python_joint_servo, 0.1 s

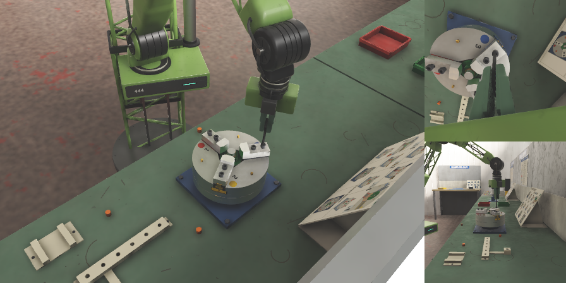R joints -16 26 97 0 57 -134, 788 205 195, 0 0 -100, 50 87 0, 5. Torso joints 567. Base. Camera 1393 -103 838, -67 19 -72, 25 97 2
arm.servo_j([-0.275, 0.457, 1.686, -0.001, 1.003, -2.342])
arm.gripper.move(0.005)
torso.move(0.567)
base.move(0.000, 0.000, 0.000)

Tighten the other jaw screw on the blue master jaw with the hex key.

arm.servo_j([-0.276, 0.460, 1.684, -0.001, 1.002, -2.337])
arm.gripper.move(0.000)
